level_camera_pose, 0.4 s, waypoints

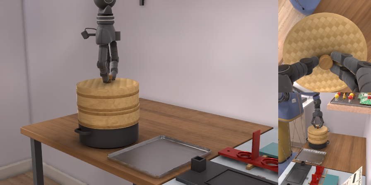R -113 231 1308, 1 100 2, 19 -2 98, 24, tips 0 -24 176, 15 23 178, -15 23 178. Base. Camera 471, 0 22 98, 100 1 0
R472558577501600502519498598024t500500500i500500500m500500500 B500500500

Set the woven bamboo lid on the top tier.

R472558577501600502519498598044t500490500i500511500m500510500
